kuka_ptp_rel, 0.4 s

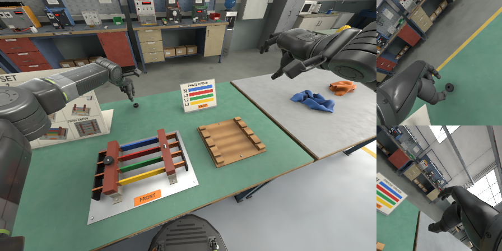R joints 110 74 -78 123 -129 59 -138, 527 -299 321, 63 -10 -77, 76 24 60, 79, tips 15 0 125, 24 94 125, 7 94 125, -10 40 66, -22 39 59. L joints 101 27 -107 48 85 -51 32, 730 266 73, 0 0 -100, -100 -9 0, 23, tips 15 -20 124, 15 -73 125, 6 -43 75, -10 -40 66, -21 -39 60. Torso joints 244. Base. Camera 118 -6 482, 68 -5 -74, -6 -100 0

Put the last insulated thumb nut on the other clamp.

R: GRIP(78.9)
L: PTP_REL {A1 -1.05, A2 -0.22, A3 0.02, A4 -0.23, A5 -0.58, A6 0.86, A7 0.43}
L: GRIP(23.0)
